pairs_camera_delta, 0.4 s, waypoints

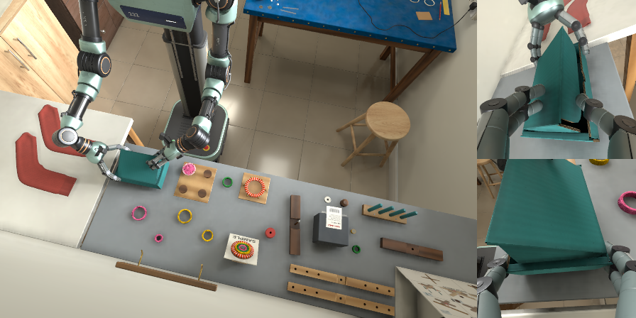R -492 22 1153, 62 43 65, -23 90 -38, 114, tips 0 -65 147, 12 66 147, -12 67 147. L -349 6 1113, -84 37 40, 13 -58 80, 41, tips 0 34 145, 12 -23 146, -12 -25 146. Base. Camera 1131, 3 -38 -92

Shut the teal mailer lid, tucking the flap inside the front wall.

R: position x=+1 y=+0 z=+0 rotation rx=+0.1 ry=-0.1 rz=-0.6 grip=-15 thumb thumb_x=+0 thumb_y=+23 thumb_z=+3 index index_x=+0 index_y=-26 index_z=+3 middle middle_x=+0 middle_y=-30 middle_z=+3 | L: position x=-1 y=+0 z=+12 rotation rx=+6.2 ry=-0.2 rz=-0.8 grip=-20 thumb thumb_x=+0 thumb_y=-11 thumb_z=-2 index index_x=+0 index_y=+6 index_z=-1 middle middle_x=+0 middle_y=+9 middle_z=-1 | base forward=+0 left=+0 turn_left=+0.0
